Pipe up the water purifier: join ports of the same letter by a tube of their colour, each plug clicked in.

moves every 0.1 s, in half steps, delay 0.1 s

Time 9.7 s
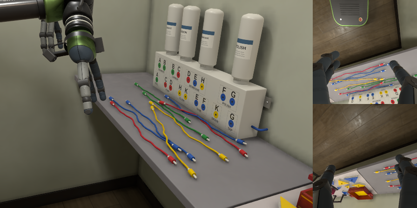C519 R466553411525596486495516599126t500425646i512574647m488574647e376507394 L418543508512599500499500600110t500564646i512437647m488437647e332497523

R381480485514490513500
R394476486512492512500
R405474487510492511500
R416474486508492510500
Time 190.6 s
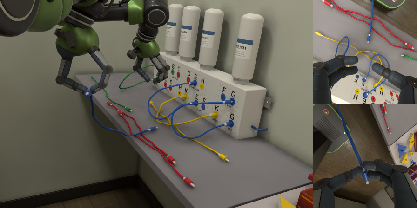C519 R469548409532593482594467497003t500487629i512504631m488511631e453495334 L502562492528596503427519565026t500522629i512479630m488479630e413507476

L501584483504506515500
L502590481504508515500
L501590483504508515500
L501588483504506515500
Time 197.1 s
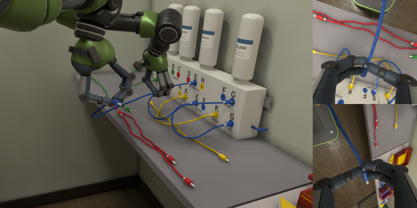C519 R483552407547588500583456533003t500487629i512503631m488511631e447493331 L506571485514599502437507578003t500512628i512496630m488488630e424506475

R545522508497454501500 L520494496
R548520511497454501500 L518498495500502500500
R551522513497454501500 L516500494500504500500
R553520514497454501500t500507496i500494497m500495497 L514500493
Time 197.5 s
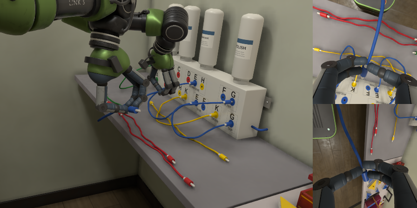C519 R492556409545588513570456556003t500487629i512503631m488511631e439493335 L511569485514599502439507579003t500512628i512496630m488488630e428505475

R556522513495456502500t500506496i500495497 L510498492
R558520513492456503500 L510498489500502500500
R560520517489456506500m500495498 L505498489500502500500
R562520518486458507500 L503500488500504500500
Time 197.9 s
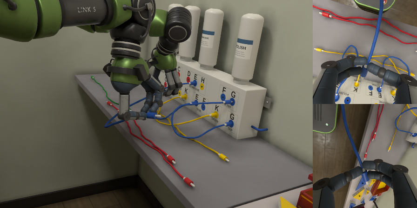C519 R501559412539589521554459574003t500487629i512503631m488511630e435497344 L513569483514599502440507580003t500512628i512496630m488488630e430504475

R563518520483458508500t500506497 L500500487
R563518520483458508500 L498500486
R565518521481458507500 L496498485500502500500
R565518521480460506500 L494498484
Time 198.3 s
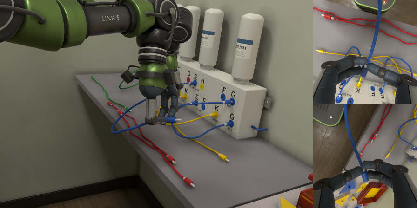C519 R512563415530593521535468588003t500487629i512503631m488511631e439502356 L513569481514599502441507581003t500512628i512496630m488488630e430504474

R559516521480464504500 L494498484500502500500
R551512519481470502500 L493500486500502500500
R538508513487478500500 L494500489500502500500
R526506510489484499500
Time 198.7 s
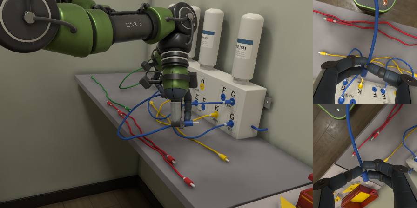C519 R522566419524596516518479596003t500487629i512503631m488511631e448505366 L513569479513599502442506581003t500512628i512496630m488488630e430504474

R515502505 L495498496
hold
hold
hold
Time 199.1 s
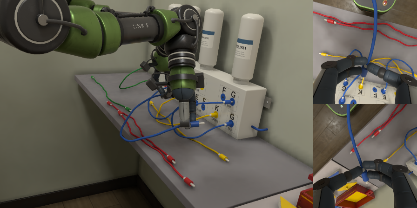C519 R524566419523596514512483598003t500487629i512503631m488511631e451506369 L512569478513599502442506581003t500512628i512496630m488488630e430504473

hold
B506504500
B517510500
B530518499
R504502511 B540524499
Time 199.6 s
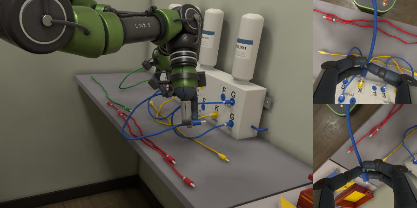C519 R526566423523596515512482598003t500487629i512503631m488511631e453506373 L514568481514599502442506582003t500512628i512496630m488488630e432504477

B547528500
B551530500
B552530499
B548528499
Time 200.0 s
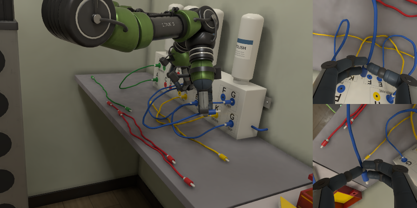C519 R540567446523596514512483598003t500487629i512503631m488511631e465506392 L528569504513599502442506582003t500512628i512496630m488488630e443504496

R494498493500500500500 B541525500
B532520500
B522513499
B510506500
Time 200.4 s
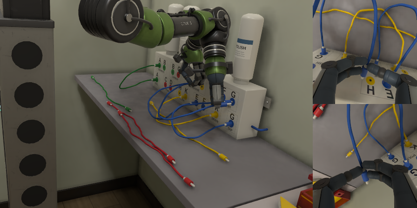C519 R550567461523596514513483598003t500487629i512503631m488511631e476506410 L538569520513599501443507582003t500512628i512496630m488488630e454505515

R496498494
hold
hold
hold
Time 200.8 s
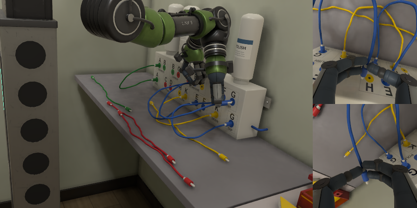C519 R550566462523596514513483598003t500487629i512503631m488511631e477506413 L538569521514599502443506582003t500512628i512496630m488488630e456505517

hold
hold
hold
hold
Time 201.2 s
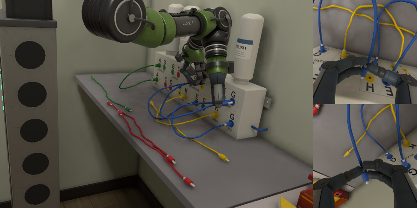C519 R551567463523596514513483598003t500487629i512503631m488511631e478506413 L539569522513599502443506582003t500512628i512496630m488488630e456504517

hold
hold
hold
hold
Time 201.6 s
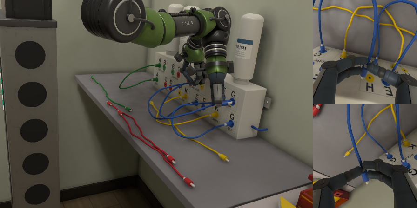C519 R551566463523596514513483598003t500487629i512503631m488511631e478506413 L539569521513599502443506582003t500512628i512496630m488488630e456504517

R498500499 L500538500502500501500
R496498498 L498576499505500503500
R495498497 L499600497507500503500
R495498496 L499600497507502503500t500491495i500508496
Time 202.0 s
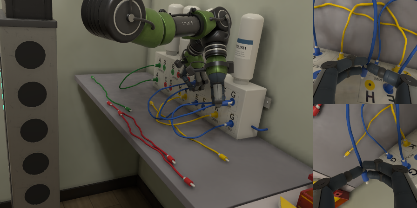C519 R551567463523596514513483598003t500487629i512503631m488511631e478506413 L539576522512599503442504582003t500512628i512496630m488488630e458504517

L503586499t500490494i500509495m500508496
L502568501t500489493i500510494m500509495
L503546503502500501500
L501528503
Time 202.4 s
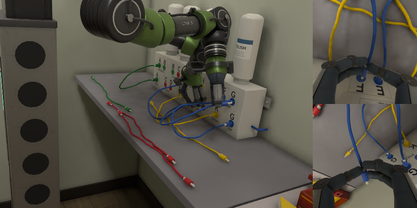C519 R551567462523596514513483598003t500487629i512503631m488511631e477506413 L540591521511599506443501582003t500512628i512497630m488488630e464502515

L499514502t500490494i500508495m500508496
Lt500492496i500507496m500506497
hold
hold
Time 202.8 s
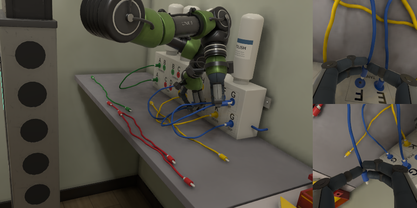C519 R551567462523596514513483598003t500487629i512503631m488511631e477506413 L540593522510599507443501582003t500512628i512497630m488488630e467501515

hold
L507498503498498499500
L514498504
L517498506
L516500508
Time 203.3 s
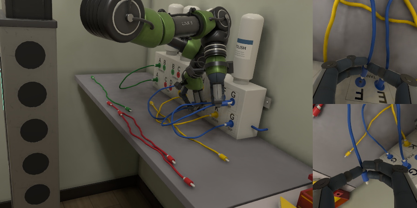C519 R551567462523596514513483598003t500487629i512503631m488511631e477506413 L541593522511599506442501582003t500512628i512497630m488488630e468501515

L514502509
L512504508
L510502507
L510502507
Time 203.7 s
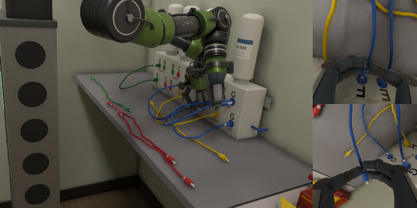C519 R551567462523596514513483598003t500487629i512503631m488511631e477506413 L544594523511599506442501582003t500512628i512497630m488488630e471500515

L510500507
L511498505
L509498504t500491495m500507496
Lt500490494i500508495m500508496
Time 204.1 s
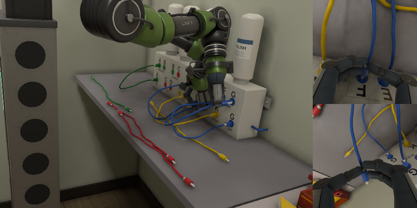C519 R550566462523596514513483598003t500487629i512503631m488511631e477506413 L545594524510599506442501582003t500512628i512497630m488488630e474499515

Lt500489493i500509494m500509495
Lt500488493i500510494
hold
hold
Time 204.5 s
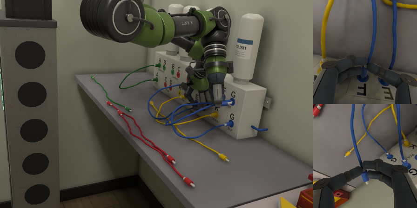C519 R551567462523596514513483598003t500487629i512503631m488511631e477506413 L546594525511599506442501582003t500512628i512497630m488488630e474498515

L507498503m500510495
L513496506
L517496510
L522494510
L525494512
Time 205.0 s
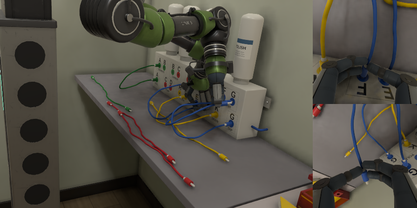C519 R550566462523596514513483598003t500487629i512503631m488511631e477506413 L547594525510599506442501582002t500512628i512497630m488488630e476498515

L524494511
L524494511501506498500
R499500502 L522494510501510498500
hold
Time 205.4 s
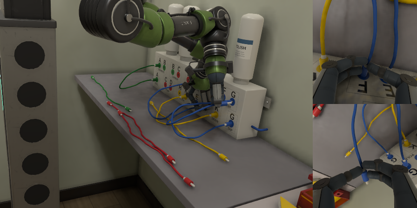C519 R550566462523596514513483598003t500487629i512503631m488511631e477506413 L548594526510599506443501582002t500512628i512497630m488488630e478497516

L520496509
L511496505501498498500
L502496501499492497500
L496498498
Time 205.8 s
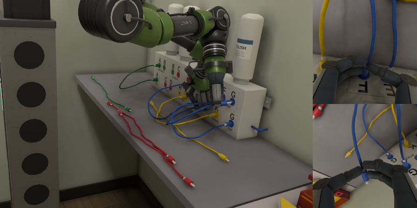C519 R550566462523596514513483598003t500487629i512503631m488511631e477506413 L548594526510599506445500584002t500512628i512497630m488489630e477497515

L495498497
L495498497500498500500
L495498497
hold
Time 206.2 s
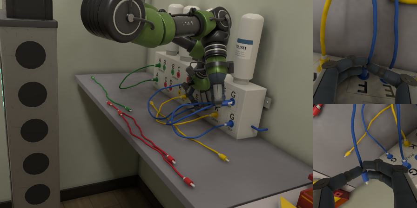C519 R551567462523596514513483598003t500487629i512503631m488511631e477506413 L548594525511599506442501582002t500512628i512497630m488488631e475498516

Lt500492496i500507496m500507496
hold
Lt500490494i500509495m500508495
Lt500489493i500509494m500509495
Lt500492495i500505496m500506496
L496496498t500501499i500494499m500498499
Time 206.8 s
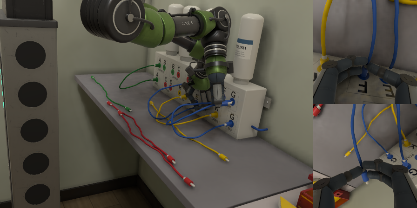C519 R551567462523596514513483598003t500487629i512503631m488511631e477506412 L547594525511599506442501582002t500512628i512497630m488488631e475498515

L495490497t500509501i500484500m500492500
L493482497t500510501i500483500m500491500
R497498501 L488464497t500510502i500486501m500492501
R498498504 L484448497499498497500t500504501i500493500
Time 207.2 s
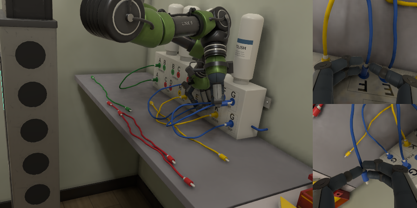C519 R550567462523596514513483598003t500487629i512503631m488511631e477506412 L547593525511599506442501581012t500516628i512488630m488485630e474498515

R498498510500498500500 L473426501498496495500i500498500
R497498516499494502500 L466410506498494490500
R497498530499488502500 L453402520499488488500
R498498543499482502500 L440404534497484488500
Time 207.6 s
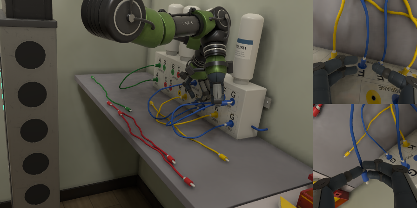C519 R550566463522596514512483598003t500487629i512503631m488511631e478506413 L544582525513599506441503580026t500522629i512479630m488479631e464502516

R496498560500476504500 L429422553494478489500
R497498573497470505500 L422442568492472490500
R498498585497466505500 L417470580493468492500
R497498591495464506500 L416492587495466497500
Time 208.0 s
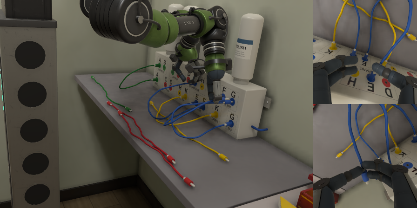C519 R550566472518597516500484599003t500487629i512503631m488511631e482506416 L534568532520598505433510573026t500522629i512479630m488479631e448506519

R497500591491464505500 L419512586497466503500
R496500589489466504500 L423528581497468507500
R497510578486470502500 L431544574497472512500
R497518569484474501500 L438554564496476514500
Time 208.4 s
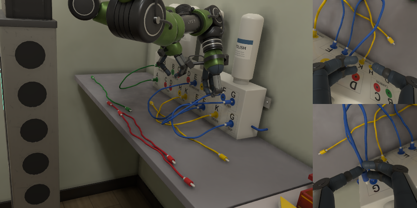C519 R550567485513598515482487598003t500487629i512503631m488511631e490507426 L522568545519598505421512560026t500522629i512479630m488479631e439507520

R500528557485478500500 L452552551497480512500
R501534545487484499500 L463546538496484509500
R503534528492490498500 L476532524
R502528514494494499500 L485518513
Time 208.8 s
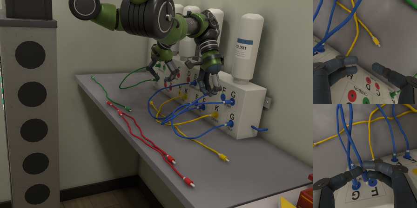C519 R549570497511599508468496595003t500487629i512503631m488511631e495505436 L512577555512599504413508549026t500522629i512479630m488479631e438507520

R502516505
hold
hold
hold
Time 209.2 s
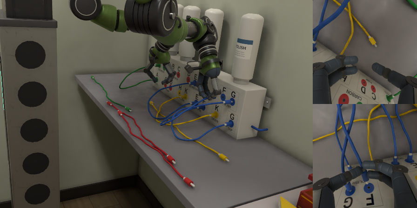C519 R550575500511599505465500594003t500487629i512503631m488511631e497505439 L510580557510599504412508546026t500522629i512479630m488479631e439507521

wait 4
R499498497
hold
hold
R506500501
R514500504
R518500508
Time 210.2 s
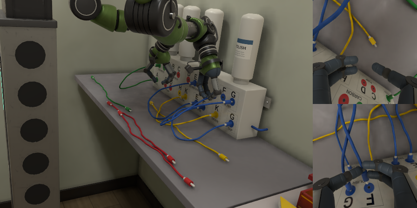C519 R550575500511599505465499594003t500487629i512503631m488511631e497505439 L510580557510599504412507546026t500522629i512479630m488479631e439507521

R518500508
R515502507
R511504505
R511504505
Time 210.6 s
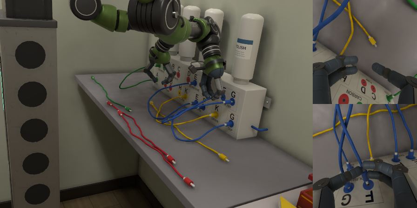C519 R553575501511599505465499594003t500487629i512503631m488511631e498504441 L510580557510599504412507546026t500522629i512479630m488479631e439507521

R511502505
R511500505
R512498503
hold
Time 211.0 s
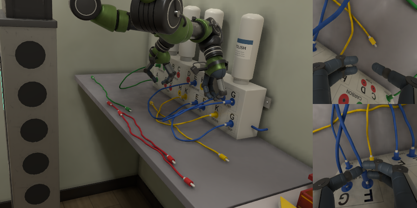C519 R555575502511599505465499594003t500487629i512503630m488511631e500503443 L510580557510599504412507546026t500522629i512479630m488479631e439507521

hold
Rt500508496i500494497m500494497
R502498501t500509495i500493496m500493496
Rt500510493i500492495m500492495
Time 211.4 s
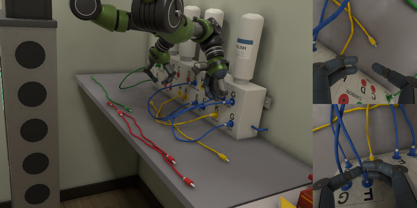C519 R556575502511599504465500594003t500487629i512503630m488511631e500503444 L509580557510599504412507546026t500522629i512479630m488479631e439507521

Rt500511493i500491495m500491495
R507498503t500513492i500490494m500490494
R515498507
R520496509
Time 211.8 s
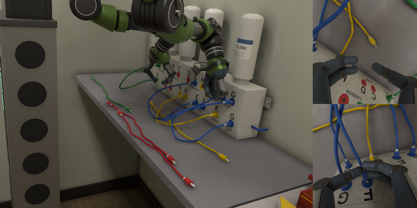C519 R556576503511599504465500594002t500488628i512503630m488511631e500503444 L509580557510599504412507546026t500522629i512479630m488479631e439507521

R524494511t500512492
R525494512
R528494515
R528494515503498497500
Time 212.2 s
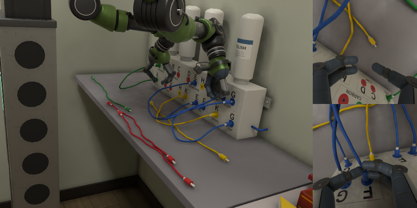C519 R558576503510599504465500594002t500488628i512503630m488511631e502502446 L509580557510599504412508546026t500522629i512479630m488479631e439507521

R528494515503494497500
hold
R522498510
R516498508
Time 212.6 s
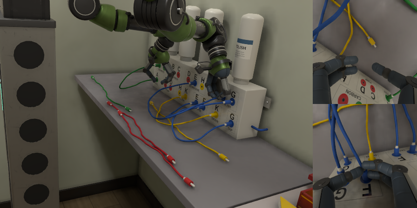C519 R559575504510599505463500593001t500489628i512503630m488511631e502502446 L509580557511599504412508546026t500522629i512479630m488479631e439507521

R505498503503502499500
R498500499503504499500
R495500497m500489493
R493500497500502500500
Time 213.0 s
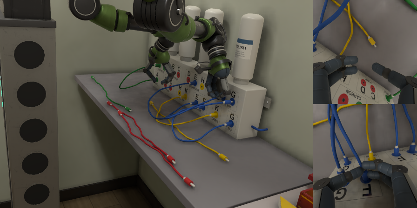C519 R558575504511599505464499593001t500489628i512503630m488511631e502503445 L509580557510599504412508546026t500522629i512479630m488479631e439507521

hold
R495500496
Rt500510494i500491495m500491494
Rt500506497i500494497m500494496
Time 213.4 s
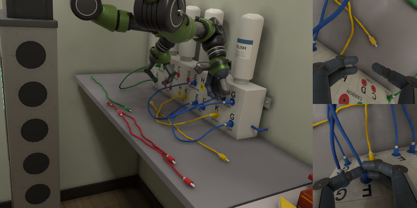C519 R558575504511599505465499594001t500489628i512503630m488511631e501503445 L510580558510599504412507546026t500522629i512479630m488479631e439507521

Rt500507497i500493497m500493496
Rt500508496
R497500497t500504498i500499498m500497497
R497498497t500496500i500510500m500504499
R497494497t500490501i500517500m500509499
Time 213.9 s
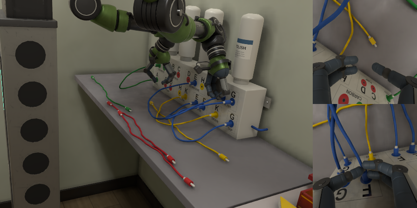C519 R558575504511599505464499593002t500489628i512503631m488511631e501503445 L510580557510599504412507546026t500522629i512479630m488479631e439507521

R495488496t500488502i500517500m500510500
R493478492i500511500
R491470485t500496500i500505500
R495466473t500499500m500501500
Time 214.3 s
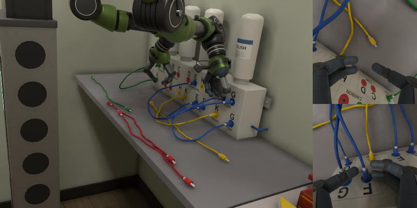C519 R558573503511599505464499593025t500478630i512520630m488520631e501503444 L510580557510599504412507546026t500522629i512479630m488479631e439507521

R499466460
R504472449500502500500t500501500 L496498498502498501500
R507482446
R509492451 L496500500
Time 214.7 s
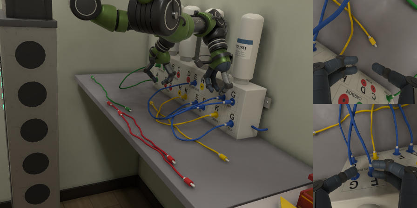C519 R557568498511599505465499594027t500477629i512521630m488521631e498505439 L509580557510599504411507546026t500522629i512479630m488479631e439507521

R509500462 L497500501
R506502477
hold
R500500496
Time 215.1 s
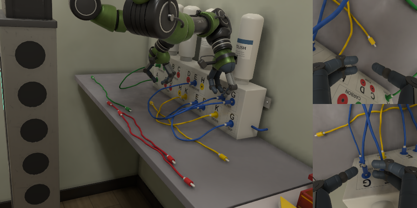C519 R559568491511599505465499594026t500478629i512521630m488521631e496505435 L509580558510599505411507545026t500522629i512479630m488479631e439507521

hold
hold
R502508501t500501500i500499500m500499500
R505516503t500506497i500496498m500496498
R509522504t500502499i500499499m500498499
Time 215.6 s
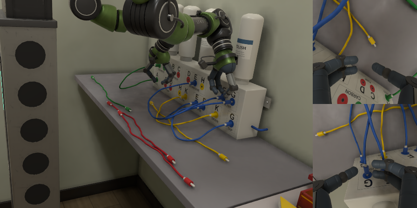C519 R559568491511599505465499594026t500478629i512521630m488521631e496505435 L509580558510599505411507545026t500522629i512479630m488479631e439507521

R511524505t500506497i500495498m500495498
R511522505t500500501i500500501m500499501
R509522504t500504498i500497499m500497499
R505518503t500497502i500501501m500501501
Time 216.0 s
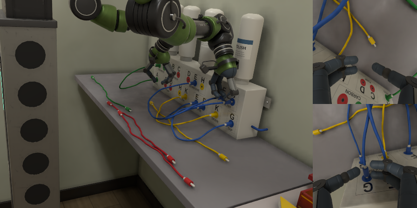C519 R561572492511599505465499594017t500483627i512518629m488517629e498505436 L509580558510599505411507545026t500522629i512479630m488479631e439507521

R505514503i500501501
hold
R502504501m500501501
hold
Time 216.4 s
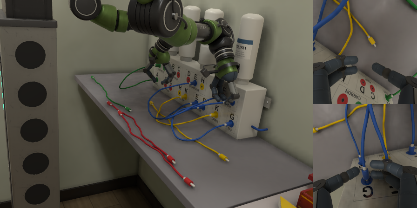C519 R562575492511599505465499594020t500481629i512518630m488518630e499505438 L509580558510599505411507545026t500522629i512479630m488479631e439507521

hold
Rt500504501i500496501m500497501
Rm500496500
Rt500505500i500495500m500495500
Rt500505500i500494500m500495500
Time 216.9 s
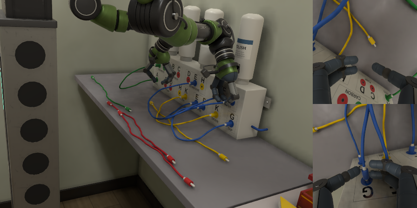C519 R562575492511599505465499594016t500483630i512516631m488516631e499505438 L509580558510599505411507545026t500522629i512479630m488479631e439507521

R499500497t500505500i500494500m500495501
Rt500503500i500495500m500500501
Rt500499500i500494500m500501500
Rt500499499i500494500
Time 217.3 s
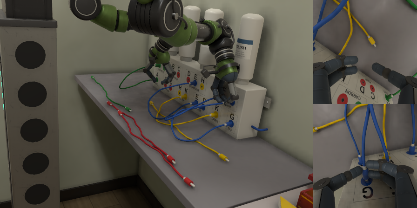C519 R562575492511599505465499594008t500487630i512510631m488513632e499505438 L509580558510599505411507545026t500522629i512479630m488479631e439507521

Ri500494499m500500499
Ri500494499
Ri500494499
R498498499t500504498i500497498m500497499
